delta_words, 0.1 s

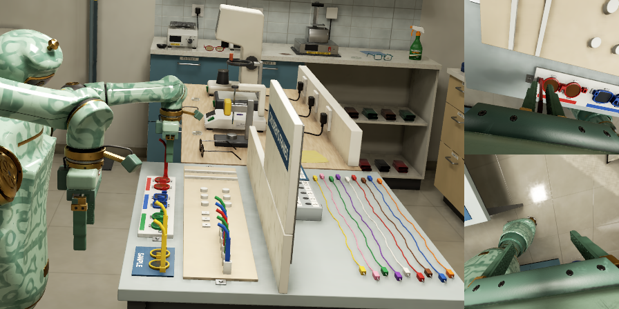R -227 523 1271, 0 100 0, 6 0 -100, 110. L -148 679 2269, 0 100 0, 6 0 -100, 18. Base. Camera 751, 2 28 96, 100 -6 0

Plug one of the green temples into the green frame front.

R right 1 L right 31 up 1 tipaway 0 B500500500
